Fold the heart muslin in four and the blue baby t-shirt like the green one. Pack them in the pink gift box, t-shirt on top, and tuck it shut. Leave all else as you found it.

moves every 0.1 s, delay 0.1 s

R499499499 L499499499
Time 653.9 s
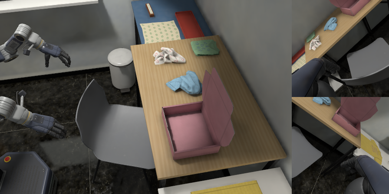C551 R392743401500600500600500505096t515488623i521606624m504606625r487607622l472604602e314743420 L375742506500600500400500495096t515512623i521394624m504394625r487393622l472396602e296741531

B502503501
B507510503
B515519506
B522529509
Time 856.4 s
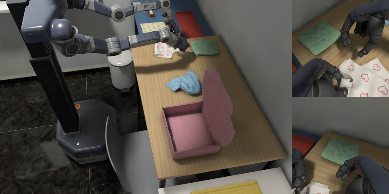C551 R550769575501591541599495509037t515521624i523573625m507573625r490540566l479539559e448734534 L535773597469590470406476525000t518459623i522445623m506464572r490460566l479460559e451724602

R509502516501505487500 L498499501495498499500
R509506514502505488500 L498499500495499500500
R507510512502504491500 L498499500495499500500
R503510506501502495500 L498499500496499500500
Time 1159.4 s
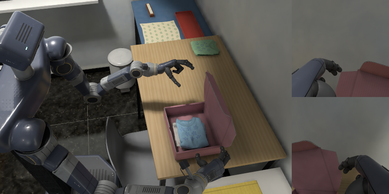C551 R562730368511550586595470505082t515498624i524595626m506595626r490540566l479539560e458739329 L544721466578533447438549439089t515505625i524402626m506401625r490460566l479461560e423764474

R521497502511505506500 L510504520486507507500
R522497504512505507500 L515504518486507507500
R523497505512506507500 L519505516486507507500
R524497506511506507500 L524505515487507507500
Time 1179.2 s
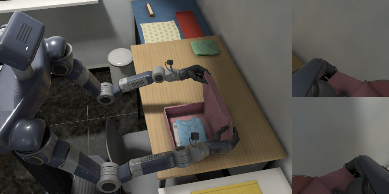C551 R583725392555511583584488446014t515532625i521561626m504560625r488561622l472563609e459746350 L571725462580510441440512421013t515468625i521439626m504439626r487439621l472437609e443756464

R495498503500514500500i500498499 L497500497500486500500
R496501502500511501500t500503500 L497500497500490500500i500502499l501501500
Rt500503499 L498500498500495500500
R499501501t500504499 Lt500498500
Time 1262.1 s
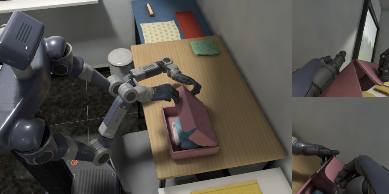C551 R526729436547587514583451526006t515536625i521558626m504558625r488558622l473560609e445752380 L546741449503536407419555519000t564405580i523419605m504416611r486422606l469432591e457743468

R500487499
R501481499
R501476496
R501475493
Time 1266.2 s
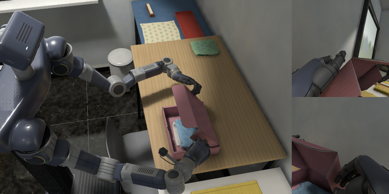C551 R549740384515572568575447540006t515536625i521558626m504557625r488558622l472560609e457748358 L546741449503536407419555519000t564405580i523419605m504416611r486421606l469432591e457743468

R498500508
R498499507
R498499505
R497501503 L497501499500500499500
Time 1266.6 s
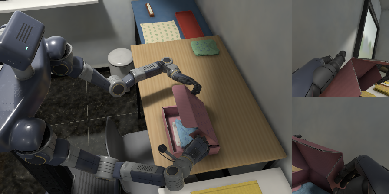C551 R549740388515572568575447540006t515536625i521558626m504557625r488558622l472560609e456749360 L546741449503536407419555519000t564405580i523419605m504416611r486421606l469432591e457743468

R496503501i499499500 L496503499501500497500
R494505500 L495504499501500495500i499501499
R493507499 L494505499501500494500
R493508499 L493507499501500493500
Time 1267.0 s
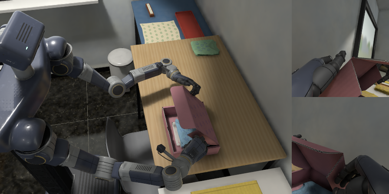C551 R547742388515572568575447540006t515536625i520557626m504557625r488558622l472560609e454750360 L545742449505537407422559520000t564405580i523419605m504416611r486421606l469432591e456744468

R493508499i501500500 L493507499501500492500i500502500
R494507499 L493506499501500493500
R495506499 L494505499500500495500
L497502499500500497500
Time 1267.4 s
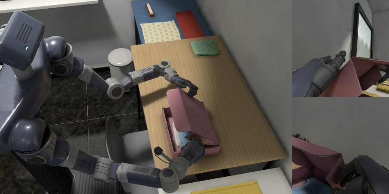C551 R545746388515572568575447540006t515536625i521557626m504557625r488558622l472560609e452752360 L543745448509538408428567520000t564405580i523420605m504416611r486421606l469432591e454746467

hold
hold
hold
R498502499 L497502499500500498500
R496504499 L495504499501500496500
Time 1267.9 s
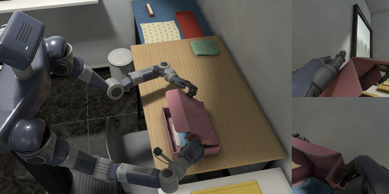C551 R545746388515572568575447540006t515536625i521557626m504557625r488558622l472560609e451753360 L543746448509537408430568520000t564405580i523420605m504416611r486421606l469432591e454747467

R495508498 L494507499501500494500i501501500
R494510498 L493508499501500492500
R494512498 L493509499501500491500
R494511498 L493509499501500491500
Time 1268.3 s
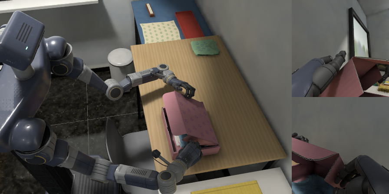C551 R543750387515572568575447540006t515536625i521557626m504557625r488558622l472560609e449754360 L541749448513538408437575522000t564405580i524420605m504416611r486421606l469432591e453748467

R495510498 L494508499501500492500
R497507497 L496507499501500494500i499501499
R498504493 L497504499501500496500
R499502490 L498502499
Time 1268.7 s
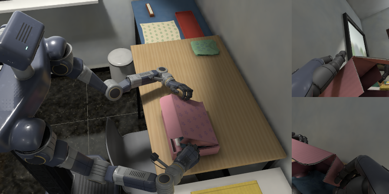C551 R542754386515572568575447540006t515536625i521557626m504557625r488558622l472560609e447756360 L539753448517538409445580523000t564405580i523419605m504416611r486421606l469432591e452749467

R500501493
hold
hold
hold
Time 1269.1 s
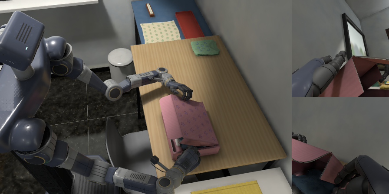C551 R542755383515572568575447540006t515536625i521557626m504557625r488558622l472560609e447756359 L539753448518538409446581523000t564405580i523419604m504416611r486421606l469432591e452749467

R500489493t500493500i500508500m500508500r500508500l500508500 Li500502500
R500478488499501500500t500484500i500516500m500514500r500516500l500512500
R495467492496503500500t500483500i500518500m500517500r500514500l500514500 Li500502501
R489461500492506500500r500511500l500512500
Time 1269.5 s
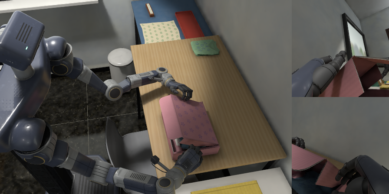C551 R542749380515573567575448540026t515526625i521568626m504568625r488569622l473569609e449754358 L539753448518538409446581523000t564405580i523420604m504416611r486421606l469432591e452749467

R484457509490507500500
R483459517489509501500 Li500501500
R483469527487509501500
R485480535487509501500
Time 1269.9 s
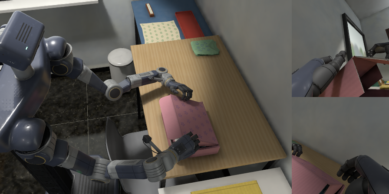C551 R536732384522582552580454538043t515518625i521576626m504576625r487576622l473579609e450754360 L539753448518538409446581523000t564405580i523420605m504416611r486421606l469432591e452749467

R486489542488510500500
R487494546488510500500e497499522
R488497547488509500500e499497524
R489497546487509500500 Li500500499
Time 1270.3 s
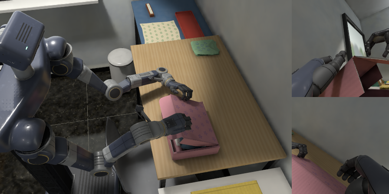C551 R530728402528590532586461534043t515518625i521576626m504576625r487576622l473579609e449754367 L539753448518538409446581523000t564405580i523420605m504416611r486421606l469432591e452749467

R489498546488509500500
R489499546489509500500
R490503545492506501500 Li500501500
R491506542496503500500
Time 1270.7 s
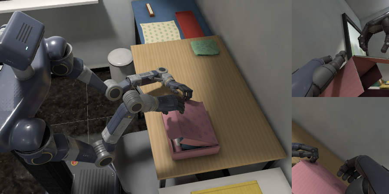C551 R526728422531594512590467529043t515518625i521576626m504576625r487576622l473579609e449750377 L539753448518538409446581523000t564405580i523419605m504416611r486421606l469432591e452749467

R493506531
R495504519 Li500502500
R498502508
hold
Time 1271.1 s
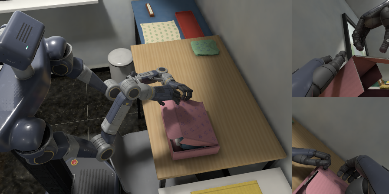C551 R523730434531594510590467528043t515518625i521576626m504576625r487576622l473579609e448748383 L539753448518538409446581523000t564405580i523419605m504416611r486421606l469432591e452749467

hold
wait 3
R499499498
hold
R499500498
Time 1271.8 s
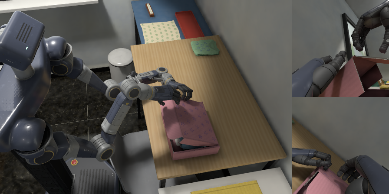C551 R523730434531594510590467528043t515518625i521576626m504576625r487576622l473579609e448748383 L539753448518538409446581523000t564405580i523419605m504416611r486421606l469432591e452749467

hold
Li500502499
R499500499
R499505499
R499510499
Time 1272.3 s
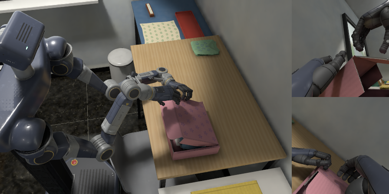C551 R523730434531594510590467528043t515518625i521576626m504576625r487576622l473579609e448749383 L539753448518538409446581523000t564405580i523420605m504416611r486421606l469432591e452749467

R501512499
R502511500
R503509500 Li500501500
R502507500
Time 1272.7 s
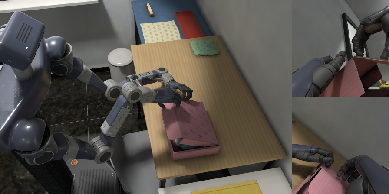C551 R524735434531594510590467528043t515517625i521576626m504576625r487576622l473579609e446751382 L539753448518538409446581523000t564405580i523421604m504416611r486421606l469432591e452749467

R501505499501500498500t501500499 Li500499501
R500503499501500496500
R499501499501500496500
Rt500501500
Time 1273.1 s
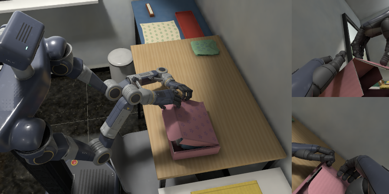C551 R525737434534594511589465528044t515516624i521576626m504576625r487576622l473579609e445752380 L539753448518538409446581523000t564405580i523420605m504416611r486421606l469432591e452749467

Rt500502500
hold
L500498500
L503494500500500501500
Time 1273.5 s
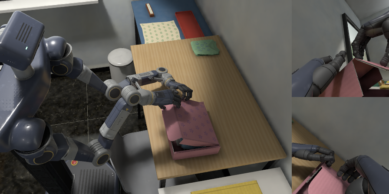C551 R525738434535593511589463528044t515517624i521576626m504576625r487576622l473579609e444753380 L539753448518538409446581523000t564405580i523420605m504416611r486421606l469432591e452749467

Rt500502500 L508490501500499503500
L513493502501497507500
L517498504501494511500
L517501504500493513500
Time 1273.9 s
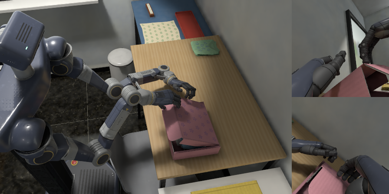C551 R525738434535593511589463528043t515517624i521576626m504576625r487576622l473579609e444753380 L544751449517540410439576522000t564405580i523420605m504416611r486421606l469432591e454747467

Rt500502501 L516502504500493513500
L516503503501493513500
L516503503501493513500
Rt500501500 L516503503501493513500
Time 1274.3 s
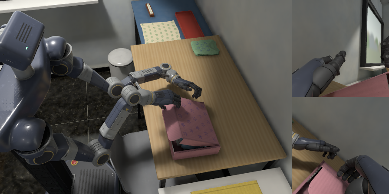C551 R525738434535593511589463528043t515518625i521576626m504576625r487576622l473579609e444753380 L552752451518543412423562514000t564405580i523420605m504416611r486421606l469432591e455745468

L516504504501493514500
L516505503500493514500
L516507501500493513500
Rt500500499 L515509500501493513500
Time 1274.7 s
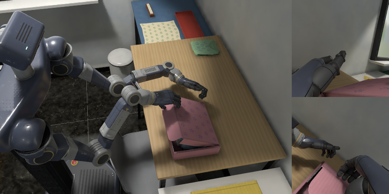C551 R525738434535593511589463528043t515518625i521576626m504576625r487576622l473579609e444753380 L559755453517547413411544506000t564405580i523420605m504416611r486421606l469432591e457743469

L514511500501493513500
L515511500501493513500
R499500499 L514511500501493513500
L513512499501493513500
